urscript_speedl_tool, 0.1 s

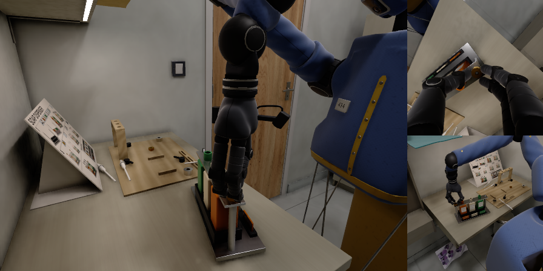R 61 229 381, 0 100 0, -47 0 -89, 17, tips 0 -19 176, 15 21 178, -15 20 178. Base. Camera 401, 0 31 95, 100 0 0

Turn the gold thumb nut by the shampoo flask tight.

speedl(in_tool([-0.037, -0.020, -0.070, 0.01, -0.01, -0.11]), a=5)
rq_move(201)
set_thumb([0.000, -0.053, 0.006])
set_index([0.000, 0.032, 0.006])
set_middle([0.000, 0.042, 0.006])
set_base([0.000, 0.000, 0.00])
